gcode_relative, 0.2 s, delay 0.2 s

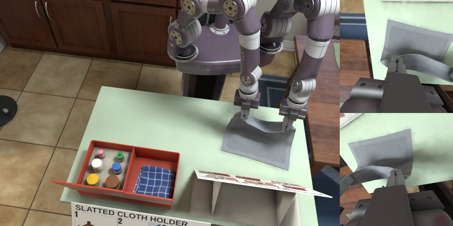R 325 37 142, 13 10 -99, -44 -88 -15, 5. L 399 192 141, 16 0 -99, -43 -90 -7, 6. Base. Camera 984 -412 1155, -57 11 -81, 15 99 3

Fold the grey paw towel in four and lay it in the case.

T1 G91 G1 X-1.3 Y0.4 Z-1.7 A0.0 B0.0 C0.0 S6.6
T2 G91 G1 X-0.7 Y0.8 Z-1.9 A0.0 B0.0 C0.0 S7.4
